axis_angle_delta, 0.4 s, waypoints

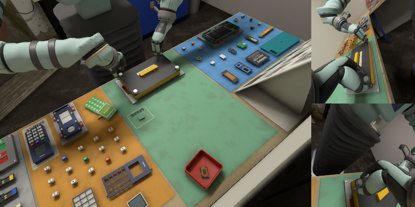R 372 -91 44, 0 0 -100, -64 77 0, 12, tips 13 22 105, 13 58 105, 6 36 62. L 370 87 44, -2 1 -100, -49 87 2, 13, tips 13 -21 105, 13 -57 106, 5 -36 62. Base. Camera 863 -231 500, -53 29 -80, 57 81 -9

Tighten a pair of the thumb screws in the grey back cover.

right position: 0.0 0.0 -0.1; rotation: 0.00 0.00 1.00 51.2; gripper: 0.8; thumb: 0.0 0.5 -0.1; index: 0.0 -0.5 -0.1; middle: 0.0 0.1 0.0
left position: 0.2 0.2 -0.1; rotation: 0.00 -0.01 1.00 51.8; gripper: 1.1; thumb: 0.0 -0.2 0.0; index: -0.1 0.2 0.0; middle: 0.0 0.0 0.0
base: 0.0 0.0 0.0
